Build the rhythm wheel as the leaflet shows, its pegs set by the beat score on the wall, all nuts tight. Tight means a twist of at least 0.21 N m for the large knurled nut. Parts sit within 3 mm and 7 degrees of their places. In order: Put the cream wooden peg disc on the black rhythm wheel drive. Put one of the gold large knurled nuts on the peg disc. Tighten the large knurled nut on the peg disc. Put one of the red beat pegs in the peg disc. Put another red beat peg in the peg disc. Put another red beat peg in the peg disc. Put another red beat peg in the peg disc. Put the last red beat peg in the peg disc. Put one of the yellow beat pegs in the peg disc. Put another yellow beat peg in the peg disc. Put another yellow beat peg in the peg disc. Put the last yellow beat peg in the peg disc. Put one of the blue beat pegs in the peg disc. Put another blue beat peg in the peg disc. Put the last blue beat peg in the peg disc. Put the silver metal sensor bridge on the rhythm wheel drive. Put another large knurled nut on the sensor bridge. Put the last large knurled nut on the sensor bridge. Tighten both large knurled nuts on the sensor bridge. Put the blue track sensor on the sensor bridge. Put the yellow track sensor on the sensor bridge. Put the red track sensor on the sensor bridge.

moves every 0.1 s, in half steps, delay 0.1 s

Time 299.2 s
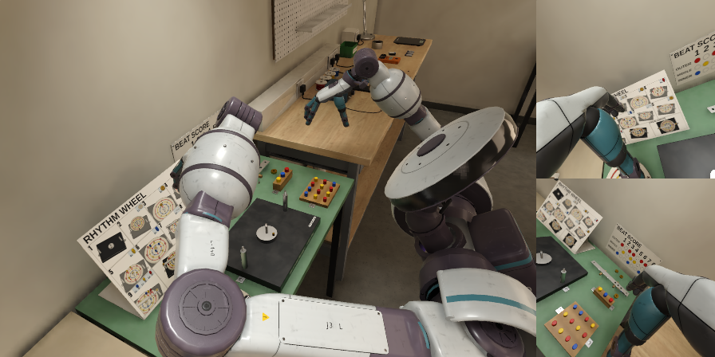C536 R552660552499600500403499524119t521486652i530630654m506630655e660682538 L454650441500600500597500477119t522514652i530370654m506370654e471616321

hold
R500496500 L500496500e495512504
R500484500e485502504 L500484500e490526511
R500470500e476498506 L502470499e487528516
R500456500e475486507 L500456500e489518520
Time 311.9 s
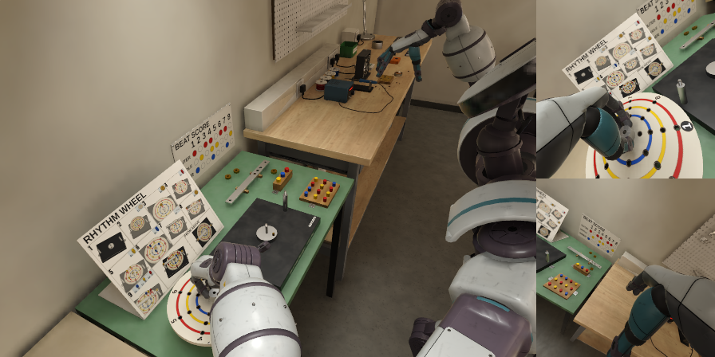C536 R620624573500600500412500548119t521486652i530630654m506630655e709659539 L459700394500600500578500438017t522460653i534422654m509423654e514637267

L537428576500538500500e465490539
L540438583500538500500e459494550
L541448589500538500500e454498559
L542460593500538500500e452504566
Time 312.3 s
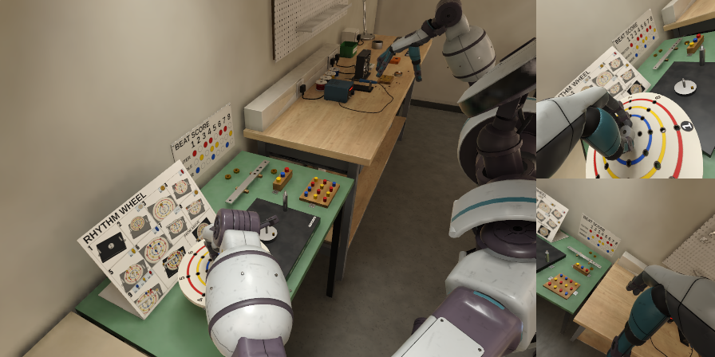C536 R620624573500600500412500548119t521486652i530630654m506630655e709659539 L466686409499600500559500419017t522460653i534422654m509423654e507635274

L544468597500538500500e451506573
L546476598502538499500e453506579
L546486598501538497500e455510583
L546494598500536500500e458514585
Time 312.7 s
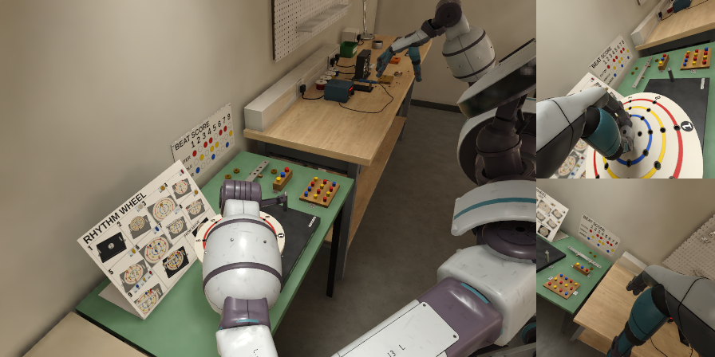C536 R620625574500600500412500548119t521486652i530630654m506630655e709659539 L475681429500600500535500406017t522460653i534422654m509423654e497636289

L546502598500536500500e461516591
L546510598502538499500e466516593
L545522594502538499500e472520591
L542532588500536500500e477526588
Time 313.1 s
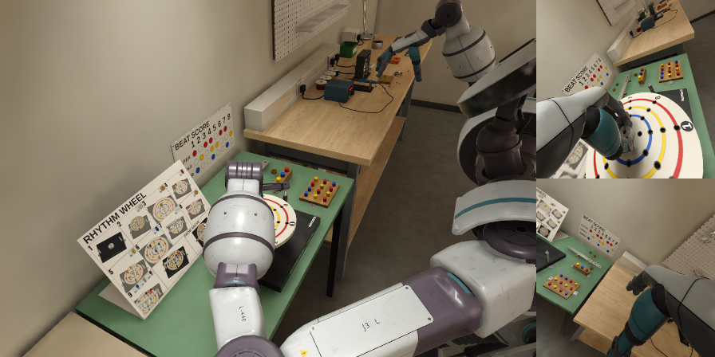C536 R620624574500600500412500548119t521486652i530630654m506630655e709659539 L485682449500600500509500400017t522460653i534422654m509423654e489639308

L538546577500532500500e484530579
L530554564502526499500e491532565
L521558543502518499500
L512554523502510499500
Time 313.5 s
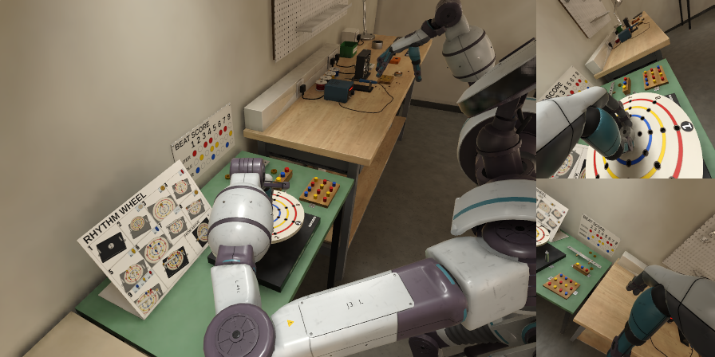C536 R620625574500600500412500548119t521486652i530630654m506630655e709659539 L492693464500600500488500401017t522460653i534422654m509423654e485645325

L504540509
L503526501
L500510500501500502500
L500502500
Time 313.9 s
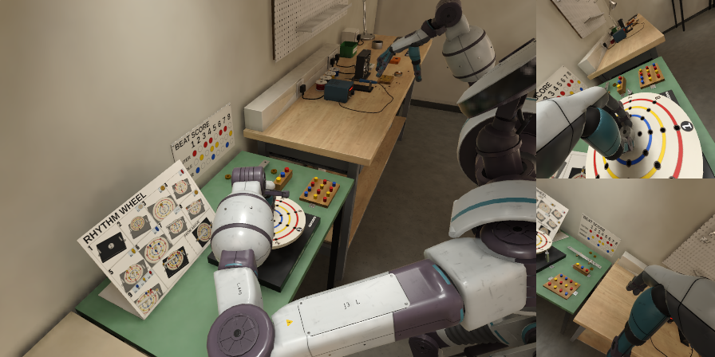C536 R620624574500600500412500548119t521486652i530630654m506630655e709659539 L493701466500600500485500401017t522460653i534422654m509423654e486650328

hold
hold
hold
hold
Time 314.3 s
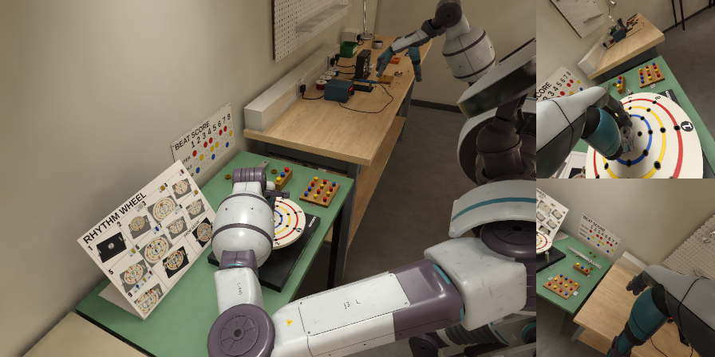C536 R620625574500600500412500548119t521486652i530630654m506630655e709659539 L493701466500600500485500401017t522460653i534422654m509423654e486650328

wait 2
L497498497504498498500
L495500493506498499500
L495500493506498499500
hold
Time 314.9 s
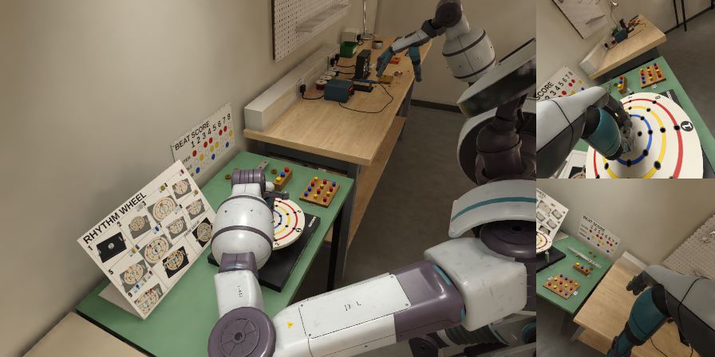C536 R620625574499600500412500548119t521486652i530630654m506630655e709659539 L492701466500600502486502401017t522460653i534422654m509423654e486651326

L500500500
L500502500
L500504500
L500502500
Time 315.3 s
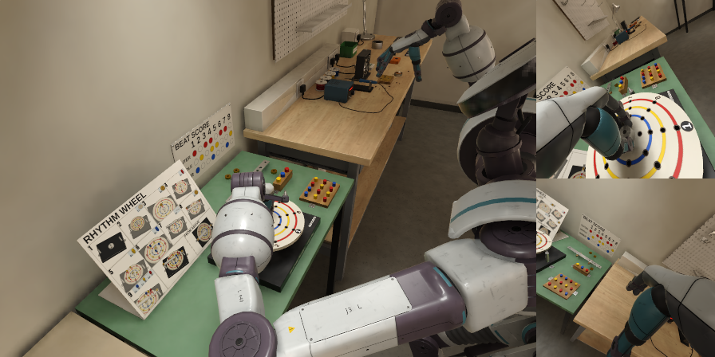C536 R620625574500600500412500548119t521486652i530630654m506630655e709659539 L492702465500600503486504401017t522460653i534422654m509423654e487652325

L502504499
L502504499t501473490i497514495
L502506499
L500506500
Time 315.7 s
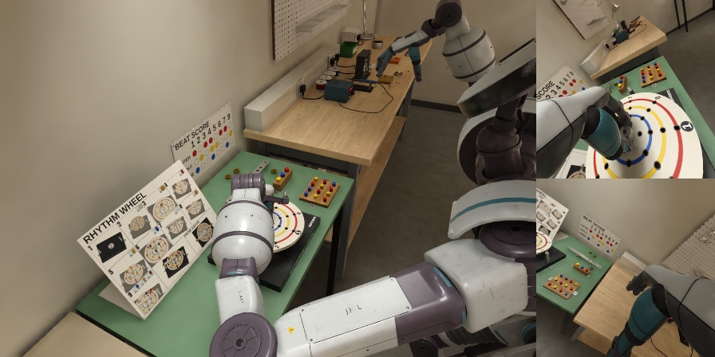C536 R620624574500600500412500548119t521486652i530630654m506630655e709659539 L492703465500600504486504401017t522460653i534422654m509423654e487652325

L500506500
hold
hold
L500502500
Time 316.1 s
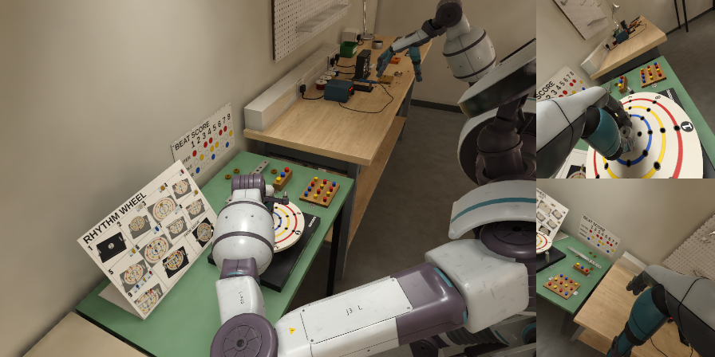C536 R621624573499600500412499548119t521486652i530630654m506630655e709659539 L492703465500600504486504401017t522460653i534422654m509423654e487653325

L500498500
L500494500
L500490500
hold
hold
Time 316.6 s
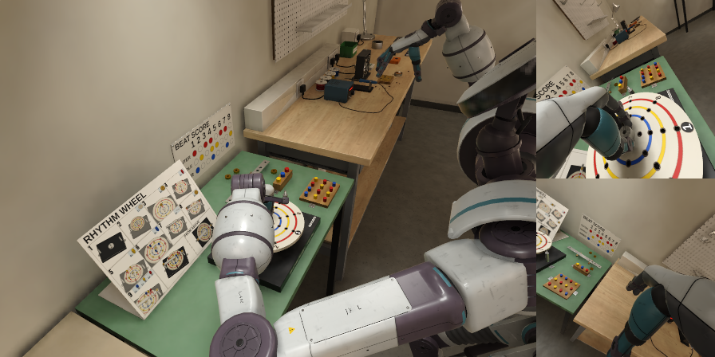C536 R620625574500600500412500548119t521486652i530630654m506630654e709659539 L492703465500600503486503401017t522460653i534422654m509423654e487652325

hold
hold
L500496500
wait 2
L503496501498498501500
L503496503
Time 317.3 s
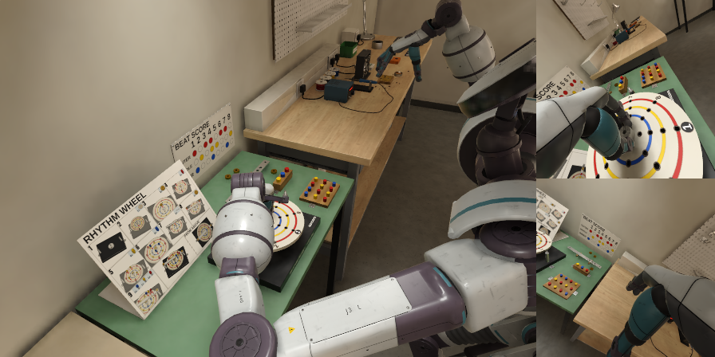C536 R620625574500600500412500548119t521486652i530630654m506630654e709659539 L492702465500600503487503401017t522460653i534422654m509423654e487652325

L502496504499498503500
hold
hold
L502496499
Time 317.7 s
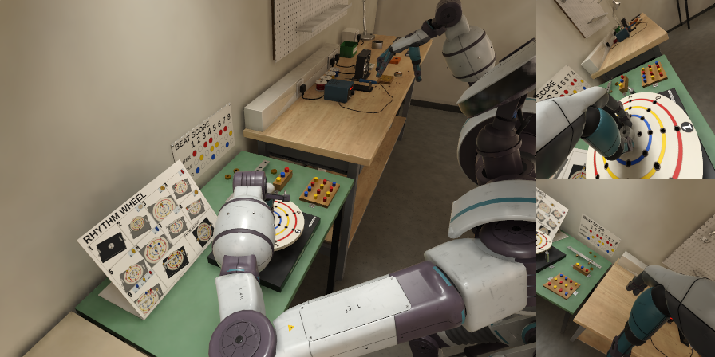C536 R620625574500600500412500548119t521486652i530630654m506630655e709659539 L492702466499600502488502401017t522460653i534422654m509423654e487652326

L502498499
L500502500e499496498
L500506500e499496498
L500504500
L502506499
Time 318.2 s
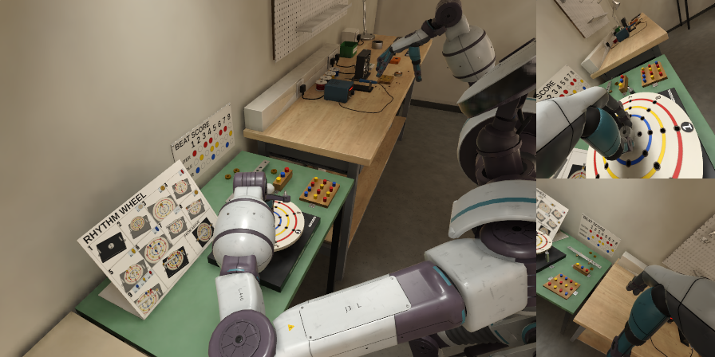C536 R620624574500600500412500548119t521486652i530630654m506630655e709659539 L492703466499600503488502401017t522460653i534422654m509423654e486651326

L500506500
hold
L500498500
hold
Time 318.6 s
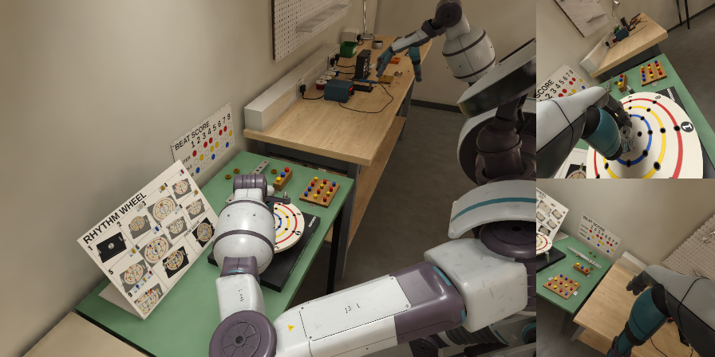C536 R620625574500600500412500548119t521486652i530630654m506630655e709659539 L492704466499600503488502401017t522460653i534422654m509423654e487652326

hold
L500504500
L500512500
L500520500
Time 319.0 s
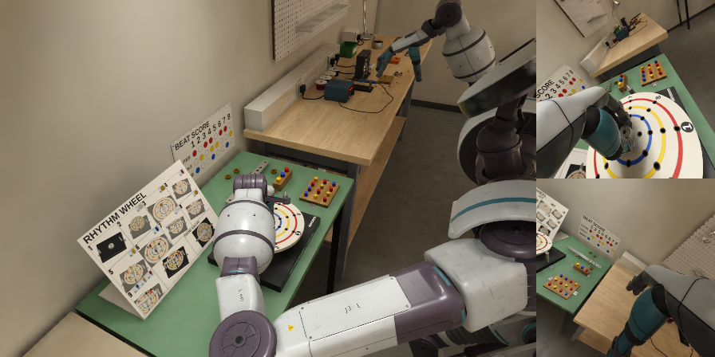C536 R620625574500600500412500548119t521486652i530630654m506630655e709659539 L492705466499600503488502401017t522460653i534422654m509423654e487652326

L500520500
L502528499
L500524500
L500514500
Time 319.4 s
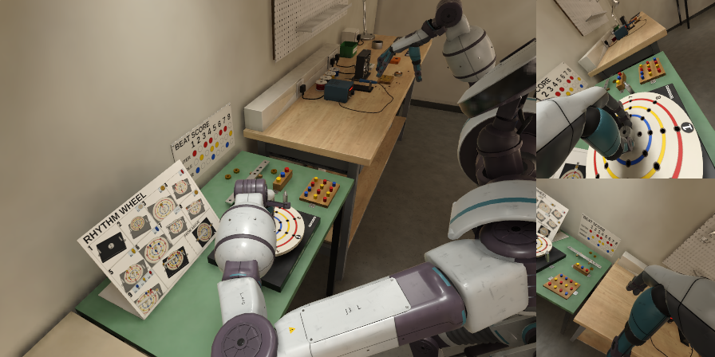C536 R621625574500600500412500548119t521486652i530630654m506630655e709660539 L492709466499600503488502401017t521460653i534422654m509423654e487655326

L500508500
L500508500
L500510500
L500510500t503473490
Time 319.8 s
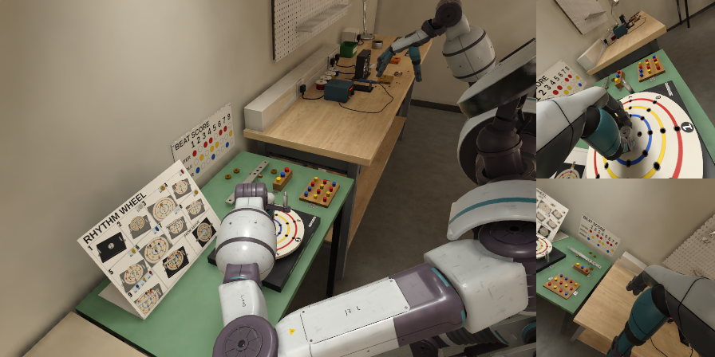C536 R621624574499600500412500548119t521486652i530630654m506630655e709659539 L492712466499600503488502401017t521460653i534422654m509423654e488656326

L500506500
L500502500
hold
hold
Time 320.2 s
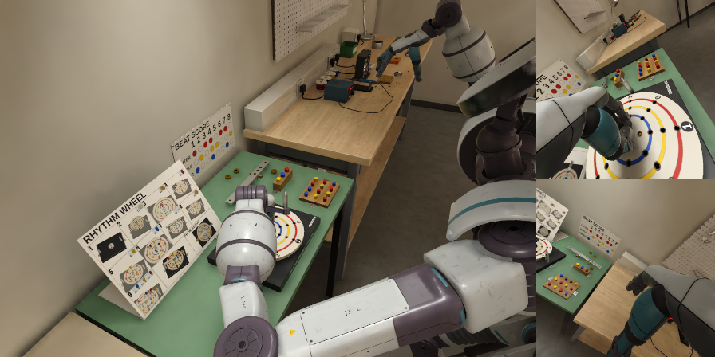C536 R620624574500600500412500548119t521486652i530630654m506630655e709659539 L492714466499600503488502401017t522460653i534422654m509423654e488657326

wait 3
R497500499
R493502499500498500500
R488504498
R484504498500496500500e491504504
R480506498501494502500e487504506
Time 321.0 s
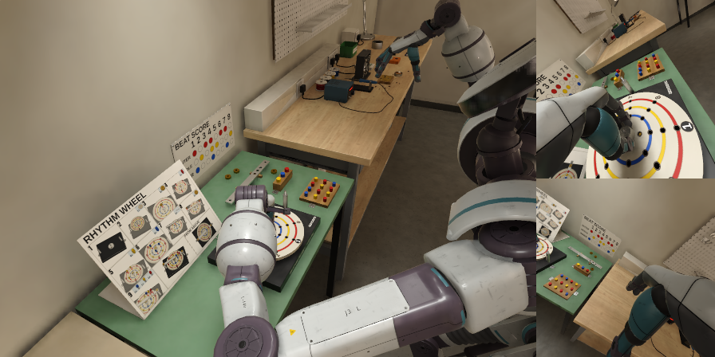C536 R619625573500600500412500547119t521486652i530630654m506630655e709659539 L492714466499600502488502401017t522460653i534422654m509423654e488657326

R474508496499494503500e487504506
R470510496498492501500e488502507
R465508493501492502500e486498508
R460510493501490502500e480504509
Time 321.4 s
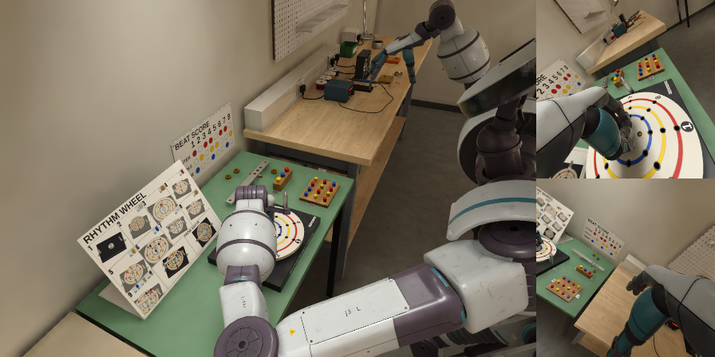C536 R614626573499600500410499543119t521486652i530630654m506630655e706660540 L492714466499600502488502401017t522460653i534422654m509423654e488657326

R457512490499488503500e478504509
R452512490499488503500e481500511
R449514487499488503500e479500511
R445514484499486503500e472504512
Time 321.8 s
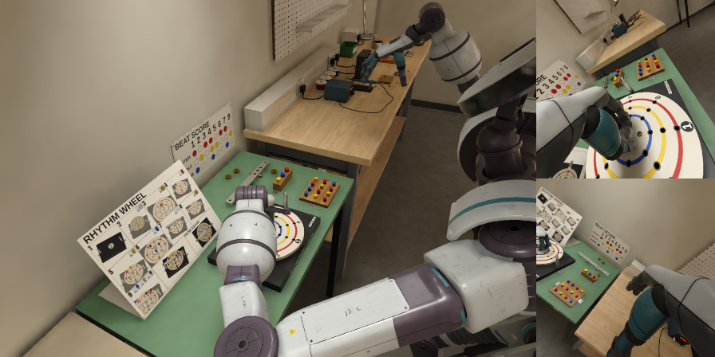C536 R605629571498600499407499536119t521486652i530630654m506630655e702659543 L492714466499600502488502401017t522460653i534422654m509423654e488657326

R443514483499486503500e472502512
R440516482502486504500e474500511
R439516479502484504500e475498513
R438516477500484504500e471500513
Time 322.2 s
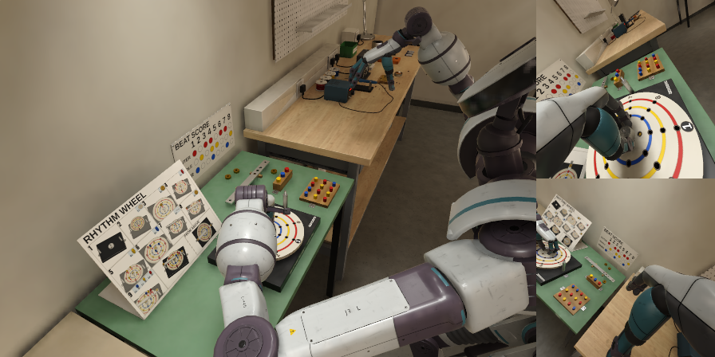C536 R594632568497600499404498527119t521486652i530630654m506630654e697659545 L492714466499600502488502401017t522460653i534422654m509423654e488657326

R437516475499484503500e469498513
R436516473499484503500e467496514
R435518469501482502500e467498514
R436520467502482504500e471496513
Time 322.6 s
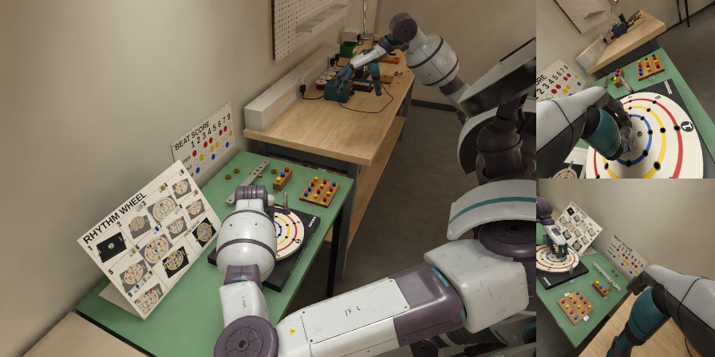C536 R581635563496600499401497516119t521486652i530630654m506630655e691657548 L492714466499600502488502401017t522460653i534422654m509423654e488657326

R435518465500484504500e471494513
R437520464499484503500e471494513
R439520465501484502500e466494512
R440522463502482504500e470490511
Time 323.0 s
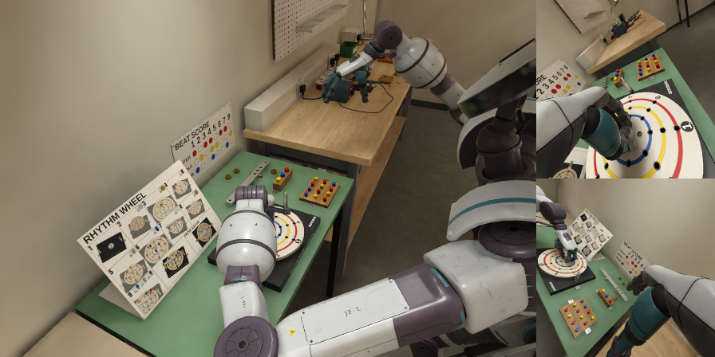C536 R568639556496600499400496504119t521486652i530630654m506630655e685654551 L492714466499600502488502401017t522460653i534422654m509423654e488657326

R442524462500482504500e476486510
R447524462499484503500e474484511
R449524463501486502500e474484511
R452526464501486502500e478482509
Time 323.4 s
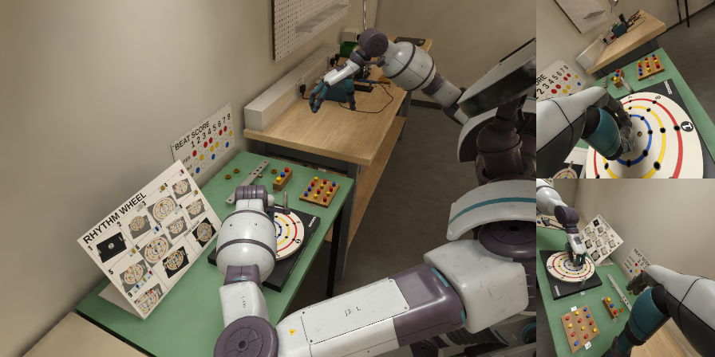C536 R556644549496600499400495492119t521486652i530630654m506630655e679651554 L492714466499600502488502401017t522460653i534422654m509423654e488657326

R455526465501486502500e480478509
R459528465500486500500e482476510
R462528468500488500500e484474509
R465528469501488502500e486472508
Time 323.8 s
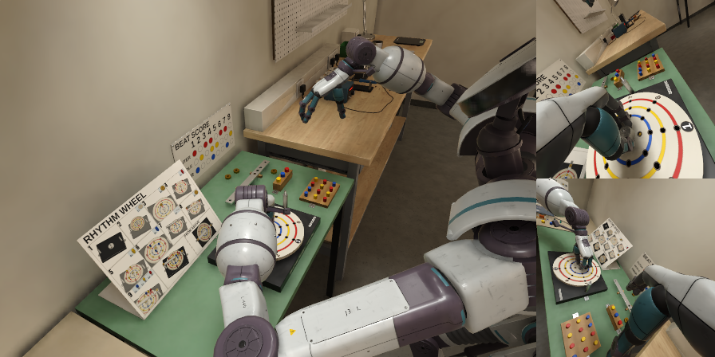C536 R547650542496600499402496482119t521486652i530630654m506630655e674647556 L492714466499600502488502401017t522460653i534422654m509423654e488657326

R470528471501490502500e490474507
R476532474500490500500e492476506
R477530477500490500500e492476506
R478530479500492500500e492474506
